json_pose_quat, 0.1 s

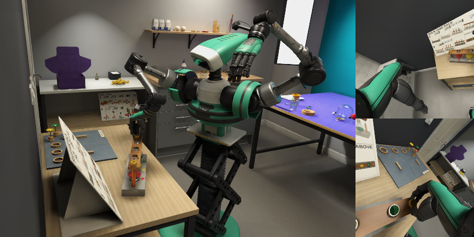R 437 -150 142, -1 0 -100, 2 -100 0, 16, tips 10 30 124, 24 61 125, 5 61 125, -10 42 57, -22 41 51. L 370 304 485, 0 0 -100, -100 0 0, 96, tips 15 12 123, 21 -106 124, 4 -106 125, -13 -107 122, -28 -104 102. Base. Camera 1289 770 656, -74 -59 -32, -64 77 5
{"right": {"position": [0.437, -0.150, 0.142], "rotation": [0.001, 1.000, 0.010, -0.003], "gripper": 0.016, "thumb": [0.010, 0.030, 0.124], "index": [0.024, 0.061, 0.125], "middle": [0.005, 0.061, 0.125], "ring": [-0.010, 0.042, 0.057], "little": [-0.022, 0.041, 0.051]}, "left": {"position": [0.370, 0.304, 0.485], "rotation": [0.000, 0.707, -0.707, 0.001], "gripper": 0.096, "thumb": [0.015, 0.012, 0.123], "index": [0.021, -0.106, 0.124], "middle": [0.004, -0.106, 0.125], "ring": [-0.013, -0.107, 0.122], "little": [-0.028, -0.104, 0.102]}, "base": [0.000, 0.000, 0.000]}

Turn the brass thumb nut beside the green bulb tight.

{"right": {"position": [0.438, -0.151, 0.143], "rotation": [0.000, 0.999, -0.032, -0.002], "gripper": 0.001, "thumb": [0.022, 0.055, 0.115], "index": [0.021, 0.050, 0.121], "middle": [0.006, 0.050, 0.119], "ring": [-0.010, 0.043, 0.056], "little": [-0.022, 0.042, 0.051]}}
